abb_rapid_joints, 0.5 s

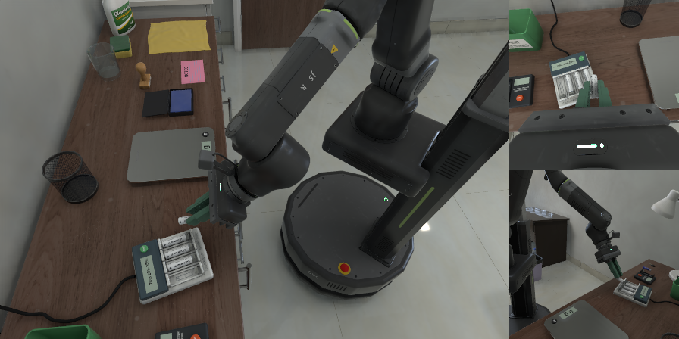R joints -80 40 83 124 -31 79, 220 594 895, 51 49 -71, 70 -71 2, 14. Torso joints 396. Camera -49 762 1436, 36 -49 -80, -79 -61 2
MoveAbsJ [-80.4,40.2,82.8,123.6,-30.8,78.7], vmax, fine, tool0;
g_MoveTo 13.5;
Set_torso [395.8];

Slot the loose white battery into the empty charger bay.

MoveAbsJ [-79.1,46.3,73.7,151.9,-26.4,41.9], vmax, fine, tool0;
g_MoveTo 9.7;
